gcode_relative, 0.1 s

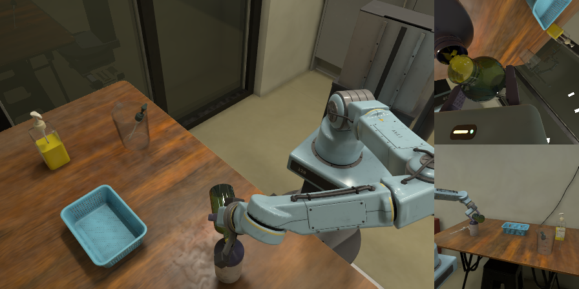R 591 -62 184, 1 -70 -72, 69 -51 51, 62. Base. Camera 902 240 863, -51 -48 -71, -69 73 0

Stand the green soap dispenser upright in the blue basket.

G91 G1 X-1.9 Y-1.5 Z-0.7 A2.2 B-2.1 C-0.1 S52.2
